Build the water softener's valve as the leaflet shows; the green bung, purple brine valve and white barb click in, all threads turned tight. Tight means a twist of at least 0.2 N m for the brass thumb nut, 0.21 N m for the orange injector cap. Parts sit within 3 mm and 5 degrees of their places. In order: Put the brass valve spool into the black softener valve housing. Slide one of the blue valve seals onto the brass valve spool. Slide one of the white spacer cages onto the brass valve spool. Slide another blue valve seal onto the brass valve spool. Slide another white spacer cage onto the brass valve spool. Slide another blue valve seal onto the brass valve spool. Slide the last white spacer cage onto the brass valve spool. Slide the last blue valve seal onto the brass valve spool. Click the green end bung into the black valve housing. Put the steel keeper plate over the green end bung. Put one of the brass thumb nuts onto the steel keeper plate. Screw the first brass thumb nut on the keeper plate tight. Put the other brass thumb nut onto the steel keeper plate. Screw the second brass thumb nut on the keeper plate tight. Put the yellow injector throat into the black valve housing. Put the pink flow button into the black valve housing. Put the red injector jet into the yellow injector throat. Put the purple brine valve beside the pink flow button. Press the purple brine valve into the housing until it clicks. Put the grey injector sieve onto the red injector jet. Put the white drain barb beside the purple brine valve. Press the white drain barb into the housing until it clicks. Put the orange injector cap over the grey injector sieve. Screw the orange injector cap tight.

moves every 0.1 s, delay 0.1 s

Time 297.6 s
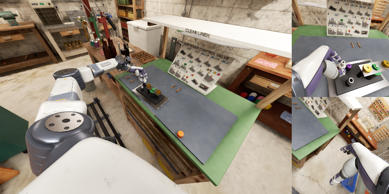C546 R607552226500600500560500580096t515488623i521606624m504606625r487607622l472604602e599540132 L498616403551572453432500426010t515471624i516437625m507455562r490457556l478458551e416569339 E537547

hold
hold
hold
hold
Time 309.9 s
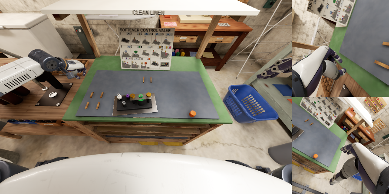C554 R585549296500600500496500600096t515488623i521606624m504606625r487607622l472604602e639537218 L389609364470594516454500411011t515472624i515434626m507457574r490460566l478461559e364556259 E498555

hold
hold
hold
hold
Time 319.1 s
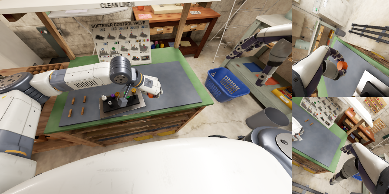C556 R575549308500600500481500598096t515488623i521606624m504606625r487607622l472604602e639537239 L506602321506594534401500516025t515474625i524435626m507433625r490458556l478459551e399564297 E489557

L435485494
L433492494
L433500494
L435506494
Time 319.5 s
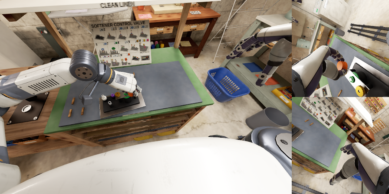C556 R575549308500600500481500598096t515488623i521606624m504606625r487607622l472604602e639537239 L480596319506594534401500516025t515474625i524435626m507433625r490457556l478458551e379561279 E489557

L441514495
L450521495e479501453
L466525497e487500468
L481526499e494504482
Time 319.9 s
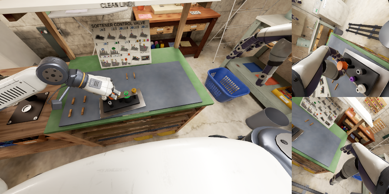C556 R575549308500600500481500598096t515488623i521606624m504606625r487607622l472604602e640537239 L457600316506594534401500516025t515474625i524435626m507433625r490457556l478458551e367561257 E489557

L493524500e499508493
L498520500t503484496e500506497
L500512500
L500505500
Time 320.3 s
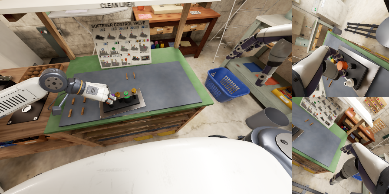C556 R575549308500600500481500598096t515488623i521606624m504606625r487607622l472604602e639537239 L452610316505594534401500516025t515474625i524435626m507433625r490457556l478458551e365563252 E489557

hold
hold
L500503500499500500500
L499506501498500501500
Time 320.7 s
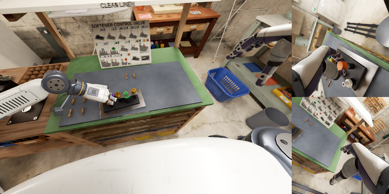C556 R575549308500600500481500598096t515488623i521606624m504606625r487607622l472604602e639537239 L452611316505594534401500516025t516474625i524435626m507433625r490457556l478458551e365563252 E489557

L499509501
L500509501499500500500
L500508500
L500507500
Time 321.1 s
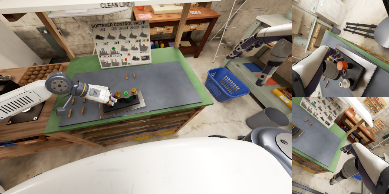C556 R575549308500600500481500598096t515488623i521606624m504606625r487607622l472604602e639537239 L452614316505595532401499516025t516474625i524435626m507433625r490457556l478458551e366565253 E489557

L500505499
hold
L500501500
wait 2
L499500500500510500500t501477493i498512496m499510496
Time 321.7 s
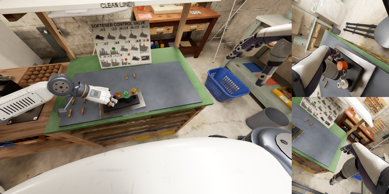C556 R575549308500600500481500598096t515488623i521606624m504606625r487607622l472604602e639537239 L452616316505595532401500516025t517474625i524435626m507434625r490457556l478458551e366565253 E489557

L498501501500521500500t501476492
L498501501500537500500m499511496
L497501502500549500500t501476492i497513496
L497501503499556500500t501475492m500512496e524506546
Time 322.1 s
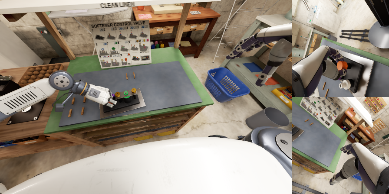C556 R575549308500600500481500598096t515488623i521606624m504606625r487607622l472604602e639537239 L451616316512595530409499541024t516473624i525435625m506434625r490457556l478458551e368567257 E489557

L498500504499558500500
L499500504500558500500
L499501504500558500500e535500547
L500501504500559501500t501477493m500510496e536489546
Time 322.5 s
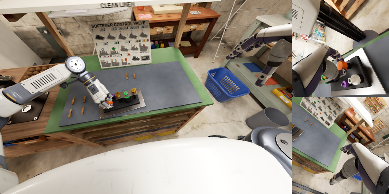C556 R575549308500600500481500598096t515488623i521606624m504606625r487607622l472604602e639537239 L451616316530595512462500593024t516473624i524435626m506434626r490457556l478458551e378569275 E489557

L501500504500555501500e533473542
L501500502500536501500t500479493i499512496e522476527
L500500501500516501500t500479494m500509497
hold
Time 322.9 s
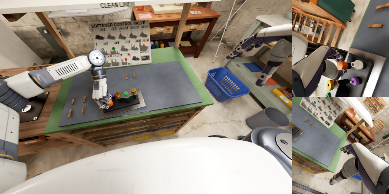C556 R575549308500600500481500598096t515488623i521606624m504606625r487607622l472604602e639537239 L451616317531595491530500595024t517473624i524435626m506434625r490457556l478458551e389562289 E489557

Lt499479494i498511497
hold
L501500499500497500500t500489497i499505498m500505498
L501499499499493498500t501500500i500500499m500501500
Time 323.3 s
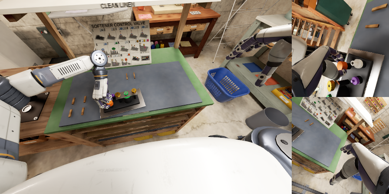C556 R575549308500600500481500598096t515488623i521606624m504606625r487607622l472604602e639537239 L451616317530595490533500594024t516474625i525436625m506434626r490457556l478458551e390562290 E489557

L501499498499480497500t501502500i500498500m500498500
L501499497500461498500t500504500i500496500m500496500e474502474
L501499495500446500500t500506499i500492500m500493499r500501502l500501501
L501499495500440500500t499504500i499493500r500504504l501503503e462498454
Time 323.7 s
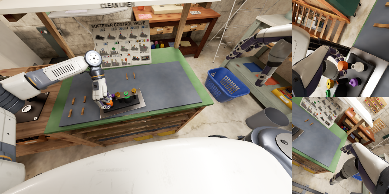C556 R575549308500600500481500598096t515488623i521606624m504606625r487607622l472604602e639537239 L451616317534594498507500600030t516477625i525433625m506432626r490457556l478458551e385563285 E489557

L501500496500439500500t499501500i499496500m500497500r500501505l500501504e464497450
L502500498500440500500r500501503l501501503e468496449
L503500498501442499500r500500506l501501506
L503499498501445499500
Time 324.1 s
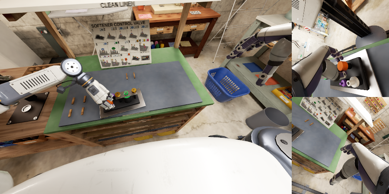C556 R575549308500600500481500598096t515488623i521606624m504606625r487607622l472604602e640537239 L451616316524594523432499574039t515480624i524427625m506426625r490459560l478460554e372562267 E489557

L503499499501452499500r500501504e485490467
L502499500500470499500r500500502
L502499500501488499500
hold
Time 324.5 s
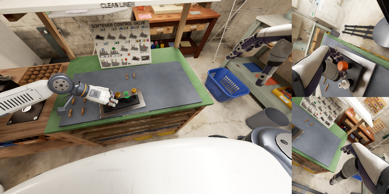C556 R575549308500600500481500598096t515488623i521606624m504606625r487607622l472604602e640537239 L452616317507594533402500520038t515480624i524427625m506427625r490460565l479461559e366559255 E489557

L500501500
L499501500500500500500
hold
Lt500495500i500505500m500505500
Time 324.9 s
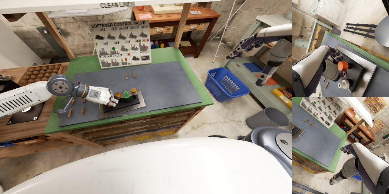C556 R575549308500600500481500598096t515488623i521606624m504606625r487607622l472604602e639537239 L452616316506594534402500518038t515480624i524427625m506427625r490460566l479461559e365559254 E489557

hold
L500500500500501500500t500495500i500505500m500505500
Lt500501500i500505500m500505500
L500500500500502500500t500501500i500505500m500505500
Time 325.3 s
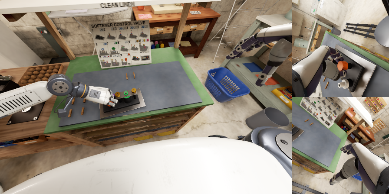C556 R575549308500600500481500598096t515488623i521606624m504606625r487607622l472604602e639537239 L452616316506594534402500518030t515476625i524431625m506431625r490460566l479461559e365559254 E489557

L501500500500502500500t500492498i499502499m500503498
L500500501500507500500t501479494i499507497m500507496r500500497l500499498
L498500501500525500500t503469490i498512496m500512494l501500497e506511513
L497500501500543500500t503470489i498513496m499513495r500500497l501500497
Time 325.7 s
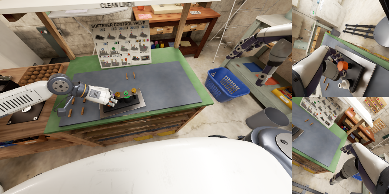C556 R575549308500600500481500598096t515488623i521606624m504606625r487607622l472604602e639537239 L452616316508594533403500523026t515475624i524434625m506434625r490460565l479461559e365559255 E489557

L497500501500555500500t502471490i498514496m499514495r500500497l501500497
L498499502500559500500r500500497
L498500502500561500500i498515495m500514494r500500497l500500498e532503552
L499500503500562500500r500500497l500500498e536495553
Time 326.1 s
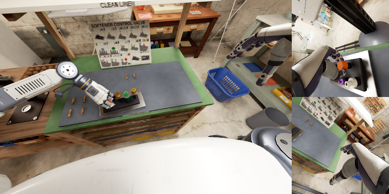C556 R575549308500600500481500598096t515488623i521606624m504606625r487607622l472604602e640537239 L451616316527594522437500578024t516473624i524434625m505435625r490460561l479461555e372564267 E489557

L499500503500561501500
L500499503500559501500e538492544
L500499502499541501500r500499498l500499499
L500499501500519501500
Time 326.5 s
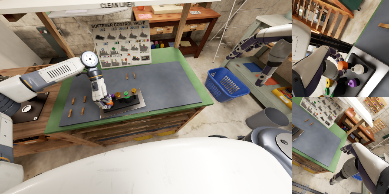C556 R575549308500600500481500598096t515488623i521606624m504606625r487607622l472604602e640537239 L451616317535594495515500599024t516474624i523435625m505435625r490460559l479461553e386563286 E489557

hold
Lt500471489r499499499l500499499
L500499499500500501500
L500499499500498501500t500483495i499508498m500507497r500499500
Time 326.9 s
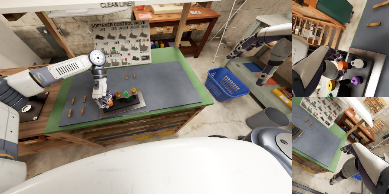C556 R575548308500600500481500598096t515488623i521606624m504606625r487607622l472604602e640537239 L451616317533594490531500595024t516474624i523435625m506435625r490459557l479460552e389562290 E489557

L500499499500493501500t500498500i500501500m500501500r501501500l500501501
L499499498500481500500t500502500i500498500m500498500
L500500497500463500500t501504500i500496500m500496500
L500500496500448500500t501505500i500494500m500494500r500500502l501500502e467503463
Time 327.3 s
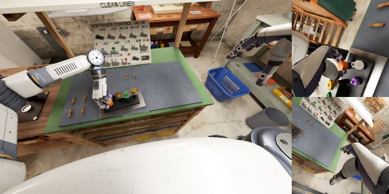C556 R575549308500600500481500598096t515488623i521606624m504606625r487607622l472604602e639537239 L451616317533594493521500598027t515476625i524434625m506434625r491459557l478460552e387562288 E489557

L501500496500442500500t500504500i500493500m500494500r499500504l501501504e463501454
L501500496500440500500t499502500i500497500m501497500r499501503e464497450
L502501497500440500500t499500500r499501505l500502503e468496449
L503500498500442500500r500500504l500500502
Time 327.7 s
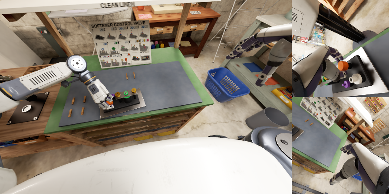C556 R575549308500600500481500598096t515488623i521606624m504606625r487607622l472604602e640537239 L451616316529594517449500586038t516480624i524427625m506427625r490460560l479461556e375563272 E489557

L503500499501445499500l500500502
L503500499501451499500r500500502
L502500499501469499500r500500502l500500502
hold
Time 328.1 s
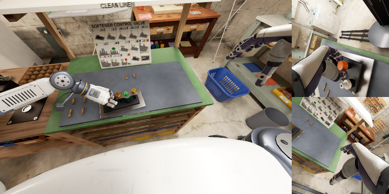C556 R575549308500600500481500598096t515488623i521606624m504606625r487607622l472604602e639537239 L452616316509594532404499529038t515480624i524427625m507427625r490460564l479461558e366561256 E489557

L500500500
hold
Lt500499500m500501500
Lt500495500i500509500m500505500
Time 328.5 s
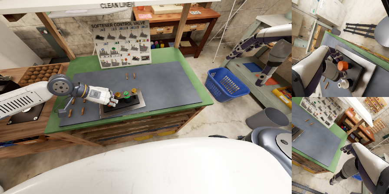C556 R575549308500600500481500598096t515488623i521606624m504606625r487607622l472604602e639537239 L452616316506594533402500519038t515480624i524427625m507427625r490460566l478461560e365561254 E489557

hold
L500500501500501500500t500495500i500504500m500505500
Lt499500500m500505500
L500500500500502500500t500493498i499503499m500503499
